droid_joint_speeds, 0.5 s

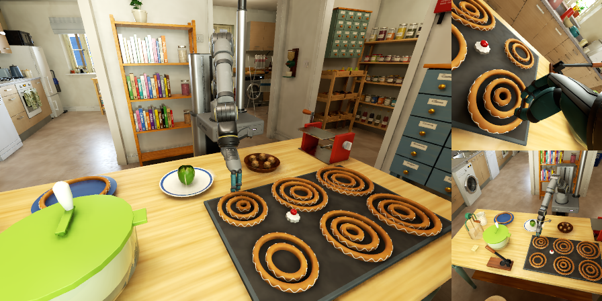R joints 23 41 3 94 5 12 -9, 564 -172 87, -7 2 -100, 96 -28 -7, 21, tips 13 23 104, 18 56 105, 4 56 105. Torso joints 582. Base. Camera 1024 -396 433, -84 36 -41, 39 92 -1

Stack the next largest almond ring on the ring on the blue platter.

[0.02, 0.04, 0.41, 0.01, -0.13, 0.05, -0.37, 0.74, 0.000, 0.000, 0.000, 0.000, 0.000, 0.000, 0.000, 0.000, 0.000, 0.000, 0.000, 0.000, 0.000]
